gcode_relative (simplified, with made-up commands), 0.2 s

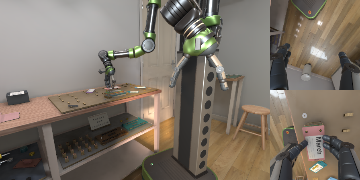R 405 -318 97, 0 0 -100, 25 -97 0, 39, tips 0 -28 146, 12 28 147, -12 28 147. L 321 391 213, 0 0 -100, -58 82 0, 126, tips 0 75 145, 12 -74 147, -12 -74 147. Base. Camera 676 690 295, -42 -88 -22, -90 43 -3

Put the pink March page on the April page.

T1 G91 G1 X-1.1 Y0.1 Z-1.1 A0.0 B0.0 C0.0 S24.4
